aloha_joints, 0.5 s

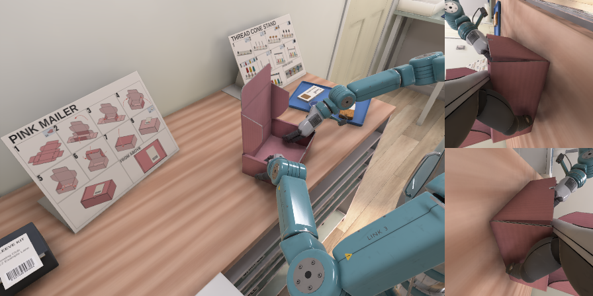R joints 61 39 -84 91 66 -20 -63, 546 -84 22, 68 10 -73, -15 99 0, 15, tips 15 31 125, 20 61 123, 4 61 125. L joints 34 43 -55 107 32 -36 -37, 510 137 27, 66 9 -74, -15 99 -2, 18, tips 16 -31 124, 21 -64 124, 4 -62 124. Torso joints 327. Base. Camera 157 704 698, 51 -56 -65, -74 -67 0
[0.597, 0.742, -0.956, 1.869, 0.556, -0.625, -0.644, 0.18, 0.016, -0.031, 0.124, 0.021, -0.064, 0.124, 0.004, -0.062, 0.124, 1.061, 0.672, -1.461, 1.580, 1.155, -0.352, -1.093, 0.16, 0.015, 0.031, 0.125, 0.020, 0.061, 0.123, 0.004, 0.061, 0.125, 0.327, 0.000, 0.000, 0.000]

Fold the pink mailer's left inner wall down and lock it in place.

[0.547, 0.725, -0.949, 1.841, 0.454, -0.582, -0.645, 0.33, 0.015, -0.024, 0.124, 0.021, -0.070, 0.125, 0.004, -0.070, 0.125, 1.041, 0.675, -1.478, 1.559, 1.159, -0.294, -1.139, 0.33, 0.015, 0.023, 0.124, 0.021, 0.070, 0.125, 0.004, 0.069, 0.125, 0.325, 0.000, 0.000, 0.000]
